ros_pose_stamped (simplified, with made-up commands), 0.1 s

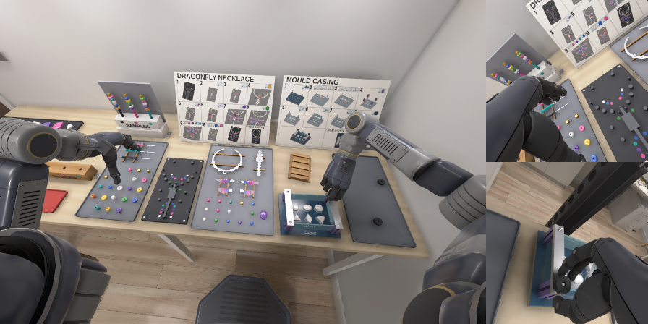R 449 -272 84, 0 1 -100, -94 35 0, 28, tips 15 25 124, 24 68 126, 6 69 125, -10 40 66, -21 39 59. L 404 369 229, 0 0 -100, -100 0 0, 96, tips 15 12 123, 21 -106 124, 4 -106 125, -13 -107 122, -28 -104 102. Base. Camera 109 8 663, 60 5 -80, 9 -100 0
right_pose: {position: {x: 0.4488, y: -0.2722, z: 0.0838}, orientation: {x: -0.571, y: 0.821, z: 0.004, w: 0.003}}
right_gripper: {position: 0.0285}
right_thumb: {thumb_x: 0.0150, thumb_y: 0.0250, thumb_z: 0.1240}
right_index: {index_x: 0.0241, index_y: 0.0684, index_z: 0.1255}
right_middle: {middle_x: 0.0064, middle_y: 0.0685, middle_z: 0.1253}
right_ring: {ring_x: -0.0096, ring_y: 0.0402, ring_z: 0.0660}
right_little: {little_x: -0.0215, little_y: 0.0392, little_z: 0.0592}
left_pose: {position: {x: 0.4041, y: 0.3692, z: 0.2295}, orientation: {x: 0.707, y: -0.707, z: -0.001, w: 0.001}}
left_gripper: {position: 0.0960}
left_thumb: {thumb_x: 0.0151, thumb_y: 0.0120, thumb_z: 0.1231}
left_index: {index_x: 0.0211, index_y: -0.1057, index_z: 0.1242}
left_middle: {middle_x: 0.0040, middle_y: -0.1062, middle_z: 0.1253}
left_ring: {ring_x: -0.0125, ring_y: -0.1069, ring_z: 0.1215}
left_little: {little_x: -0.0281, little_y: -0.1044, little_z: 0.1022}
base: {forward: 0.0000, left: 0.0000, turn_left: 0.000}

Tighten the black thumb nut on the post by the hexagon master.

right_pose: {position: {x: 0.4487, y: -0.2728, z: 0.0832}, orientation: {x: -0.576, y: 0.817, z: 0.001, w: 0.002}}
right_gripper: {position: 0.0286}
right_thumb: {thumb_x: 0.0152, thumb_y: 0.0249, thumb_z: 0.1240}
right_index: {index_x: 0.0241, index_y: 0.0680, index_z: 0.1255}
right_middle: {middle_x: 0.0065, middle_y: 0.0680, middle_z: 0.1251}
right_ring: {ring_x: -0.0096, ring_y: 0.0402, ring_z: 0.0658}
right_little: {little_x: -0.0213, little_y: 0.0395, little_z: 0.0591}
left_pose: {position: {x: 0.4038, y: 0.3688, z: 0.2296}, orientation: {x: 0.707, y: -0.707, z: -0.001, w: 0.001}}
base: {forward: 0.0000, left: 0.0001, turn_left: 0.000}
